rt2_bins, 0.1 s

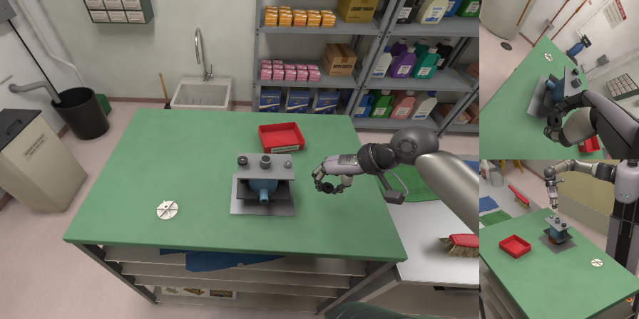R 345 -350 150, 1 0 -100, 75 67 1, 20, tips 13 22 104, 20 55 106, 5 56 105, -8 36 47. Base. Head -22 48. Camera 123 -32 615, 62 -25 -74, -38 -93 0

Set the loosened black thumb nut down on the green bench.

0 122 125 116 128 127 113 238 128 128 128 128 128 128 128 128 128 128 128 128 128 128 128 128 128
